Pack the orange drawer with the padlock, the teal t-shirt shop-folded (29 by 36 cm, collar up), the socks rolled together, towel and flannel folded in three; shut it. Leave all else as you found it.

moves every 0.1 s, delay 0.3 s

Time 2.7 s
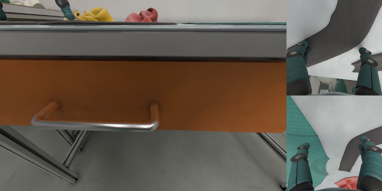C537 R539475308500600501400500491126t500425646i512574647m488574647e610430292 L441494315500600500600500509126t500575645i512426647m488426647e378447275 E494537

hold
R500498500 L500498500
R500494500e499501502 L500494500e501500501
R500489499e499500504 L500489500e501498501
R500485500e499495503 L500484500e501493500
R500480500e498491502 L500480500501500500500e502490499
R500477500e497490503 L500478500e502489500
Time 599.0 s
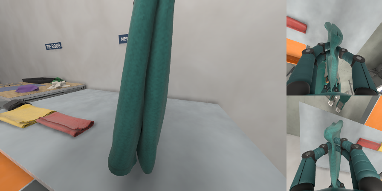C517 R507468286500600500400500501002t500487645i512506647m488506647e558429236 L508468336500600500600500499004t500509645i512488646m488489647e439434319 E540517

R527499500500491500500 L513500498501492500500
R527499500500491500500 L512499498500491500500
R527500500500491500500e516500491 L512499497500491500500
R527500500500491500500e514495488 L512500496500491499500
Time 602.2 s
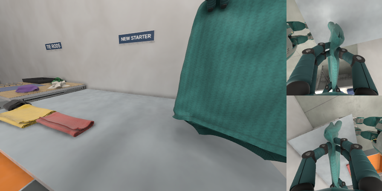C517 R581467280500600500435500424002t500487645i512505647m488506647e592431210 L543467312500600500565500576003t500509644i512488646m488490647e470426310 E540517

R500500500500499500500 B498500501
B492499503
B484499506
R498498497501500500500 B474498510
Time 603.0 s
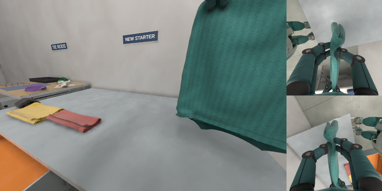C517 R581467280500600500435500424002t500487645i512505647m488506647e592431209 L543467312500600500565500576003t500509644i512488646m488490647e469426310 E540517

B440495524
B436495526
B434494527
B432494527
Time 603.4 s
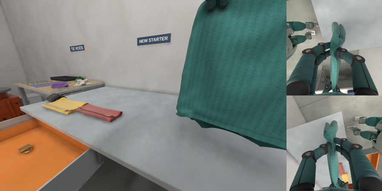C517 R581467280500600500435500424002t500487645i512505647m488506647e595431211 L543467312500600500565500576003t500509644i512488646m488490647e473426313 E540517

B432494527
B434494527
B436494526
B440495524
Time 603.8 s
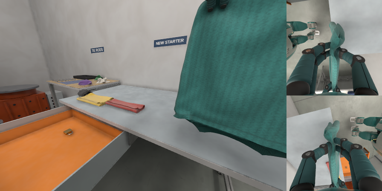C517 R581467280500600500435500424002t500487645i512505647m488506647e595431212 L543467312500600500565500576002t500509644i512488646m488490647e473426313 E540517

B445496522
B451496520
B457496518
B465497514
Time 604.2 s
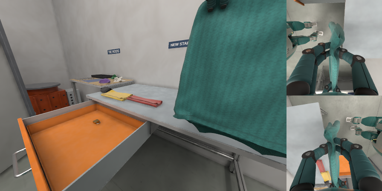C517 R581467280500600500435500424002t500487645i512505647m488506647e593431210 L543467312500600501565500576002t500509644i512488646m488490647e470426310 E540517

B474498510
B483499507
B492500504
B498501501
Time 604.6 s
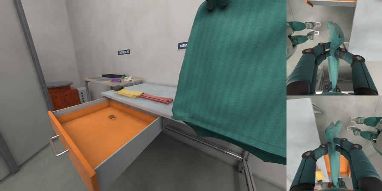C517 R581467279500600500435500424002t500487645i512505647m488506647e593431210 L543467312500600501565499576002t500509644i512488646m488490647e470426311 E540517

B500503500
B500506500
B499509501
B499512501
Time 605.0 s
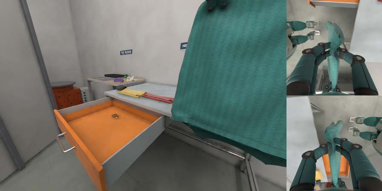C517 R581467280500600500435500424002t500487645i512505647m488506647e592431210 L543467312500600500565500576002t500509644i512488646m488490647e469426310 E540517

B499515501
B499517501
B499520501
B499522502
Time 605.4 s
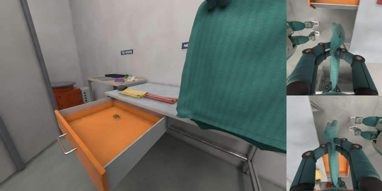C517 R581467280500600500435500424002t500487645i512505647m488506647e593431209 L543467312500600501565500576002t500509644i512488646m488490647e470426310 E540517

B499524502
B498527502
B498529502
B499531502
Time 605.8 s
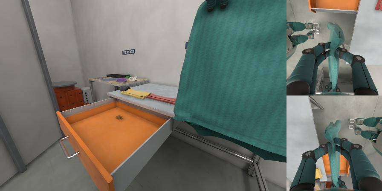C517 R581467280500600500435500424002t500487645i512505647m488506647e594431209 L543467312500600500565500576002t500509644i512488646m488490647e471426309 E540517

B499532502
B498534502
B498535502
B498536503
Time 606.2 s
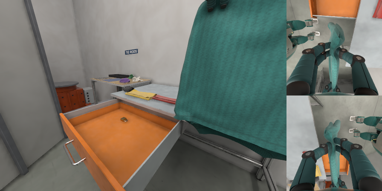C517 R581467280500600500435500424002t500487645i512505647m488506647e592431210 L543467312500600500565500576002t500509644i512488646m488490647e470426310 E540517

B498537503
B498538503
B498539502
B498539502
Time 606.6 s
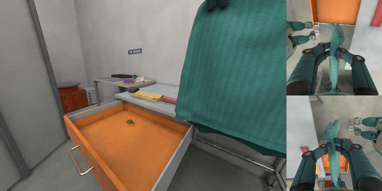C517 R581467280500600500435500424002t500487645i512505647m488506647e592431210 L543467312500600500565500576002t500509644i512488646m488490647e470426310 E540517

B499539503
R500500500 B499539503
B498539503
B498539503
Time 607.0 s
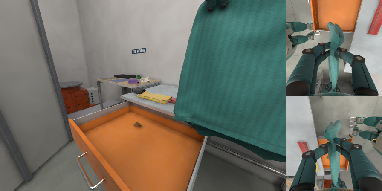C517 R581467280500600500435500424002t500487645i512505647m488506647e594431208 L543467312500600500565500576002t500509644i512488646m488490647e472426309 E540517

B498538503
B498537502
B498536502
B498534502
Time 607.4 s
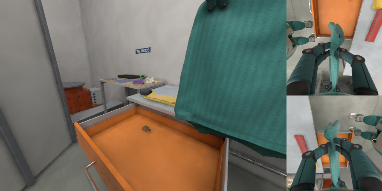C517 R581467280500600500435500424002t500487645i512505647m488506647e593431210 L543467312500600500565500576002t500509644i512488646m488490647e470426310 E540517

B498533502
B499531502
B499529502
B499527502
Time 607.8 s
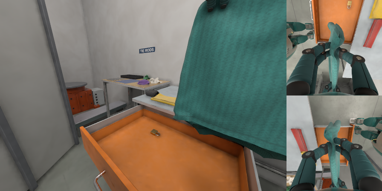C517 R581467280500600500435500424002t500487645i512505647m488506647e594431209 L543467312500600500565500576002t500509644i512488646m488490647e471426309 E540517

B499525502
B499523502
B499521502
B499518501
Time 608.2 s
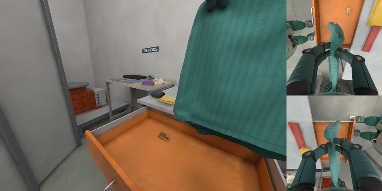C517 R581467280500600500435500424002t500487645i512505647m488506647e593431210 L543467312500600500565500576002t500509644i512488646m488490647e470426310 E540517

B499516501
B499513501
B499510501
B500507500
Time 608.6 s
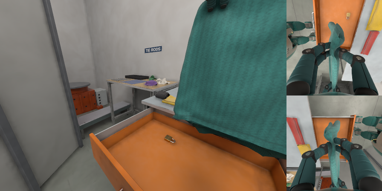C517 R581467280500600500435500424002t500487645i512505647m488506647e592431210 L543467312500600500565500576002t500509644i512488646m488490647e470426310 E540517

B500504500
hold
hold
hold
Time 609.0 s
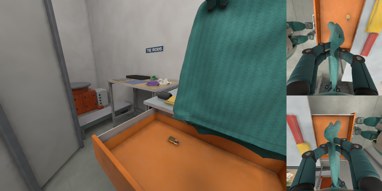C517 R581467280500600500435500424002t500487645i512505647m488506647e593431210 L543467312500600500565500576002t500509644i512488646m488490647e470426310 E540517

hold
hold
hold
hold
hold
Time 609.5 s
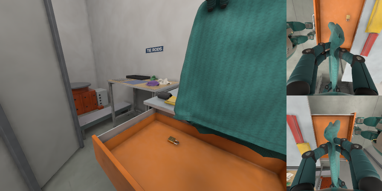C517 R581467280500600500435500424002t500487645i512505647m488506647e592431210 L543467312500600500565500576002t500509644i512488646m488490647e470426310 E540517

hold
E493501
E471506
E439513
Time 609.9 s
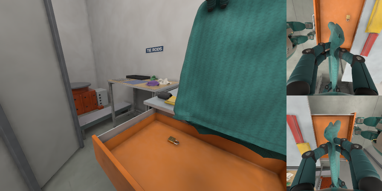C517 R581467280500600500435500424002t500487645i512505647m488506647e592431210 L543467312500600500565500576002t500509644i512488646m488490647e470426310 E540517

E408520
E388524
E386524
E402521
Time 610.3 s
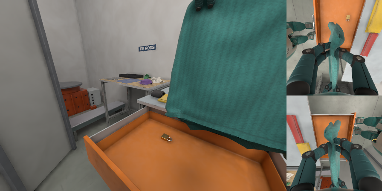C520 R567466295500600500453500412002t500487645i512505647m488506647e593430230 L523466319500600500547500588002t500509644i512488646m488490647e452425302 E528520

E434514
hold
hold
hold
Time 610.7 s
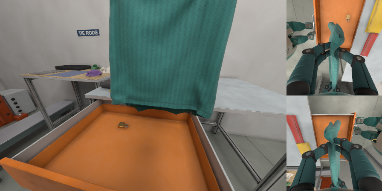C525 R532464316500600500492500400002t500487645i512505647m488506647e582428266 L483464320500600500508500600002t500508644i512488646m488490647e424422276 E504525

hold
hold
hold
R501500504501500500500 L501500504501500500500
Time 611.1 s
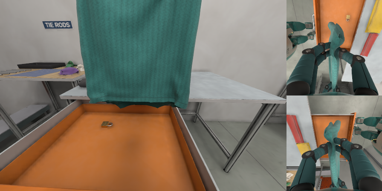C526 R525463319500600500500500400002t500487645i512505647m488506647e579427273 L475463319500600500500500600002t500508644i512488646m488490647e420422270 E500526

R501501508 L501501509
R502503512502500500500 L502503514502500500500
R502504517503501500500 L503505518503500500500
R503505519504501500500 L503505520504501500500
R503506519505501500500 L503506521504501500500
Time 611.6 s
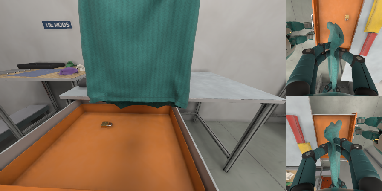C526 R525464323500600502499502400002t500487645i512505647m488506647e578428273 L476464324500600503501497600002t500509644i512488646m488490647e422422271 E500526

R503507519505501500500 L504507521504500499500
R502508519504500500500 L504509521504500500500
R502509518504500500500 L503509520505501500500
R503509517504501500500 L503509518505501500500
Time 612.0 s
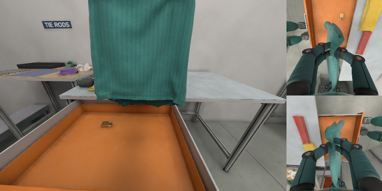C526 R527467332500600509498509400002t500487645i512505647m488506647e576430275 L477467333500600508502492600002t500509644i512488646m488490646e427425274 E500526

R502509516505501500500 L502510517504501499500
R502511515505501500500e499502502 L502511517504500499500
R502512515504501500500 L502511516505500500500
R502511514504501500500 L502511515505501500500
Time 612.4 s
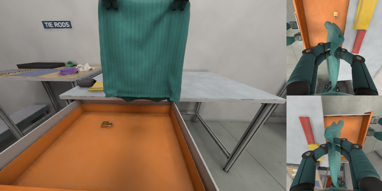C526 R528471338501599514497514401002t500487645i512505647m488506647e575433277 L478471340501599513503487599002t500509644i512488646m488490646e430428276 E500526

R502512513504500500500 L503513513504501500500
R502512512504500500500 L502513512504500500500
R502514511504500500500 L502514511504500500500
R501516510504500500500 L502516511504500500500
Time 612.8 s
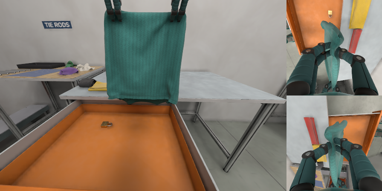C526 R529476345501598519496519402002t500487645i512505647m488506647e575435277 L479476347501598520504480598002t500509644i512488646m488490646e432431278 E500526

R501518510504500500500 L502518510504500499500
R502519510504500500500 L501519509504499499500
R502520509504500500500 L501520509504499500500
R501520509504500500500 L502520509504500500500
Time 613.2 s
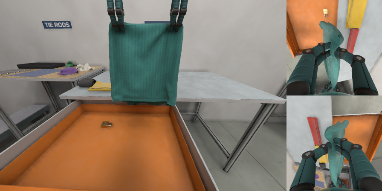C526 R529483350501597525496525403002t500487645i512505647m488506647e576439279 L480483352501597525505475597002t500509644i512488646m488490646e432435280 E500526

R501520509504500500500 L502520509504500500500
R501521509504500500500e503507501 L500521509504500500500
R501520509504500500500 L500520509504500500500
R500519508504500500500 L500520508504500500500
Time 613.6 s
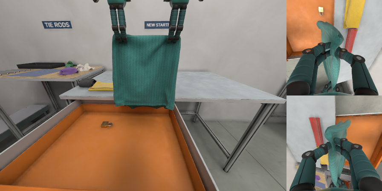C526 R530492354502595530496530405002t500487645i512505647m488506647e577443280 L481492356501595531504469595002t500509644i512489646m488490646e431439281 E500526

R500522508504500500500 L501521508503500499500
R500522508504500500500 L500522508503500499500
R500521508504500500500 L500521509504499500500
R500518509504500500500 L500518509504499500500
